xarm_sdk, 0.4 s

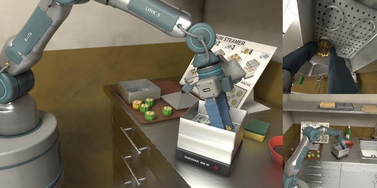R 556 -490 113, 21 -33 -92, 84 55 0, 35. Camera 84 -932 446, 41 83 -37, 90 -43 2
arm.set_servo_cartesian([555.7, -490.3, 113.4, -179.7, 22.9, 123.4])
arm.set_gripper_position(332)

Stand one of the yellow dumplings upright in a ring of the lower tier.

arm.set_servo_cartesian([554.1, -489.1, 109.2, -180.0, 19.1, 123.3])
arm.set_gripper_position(331)
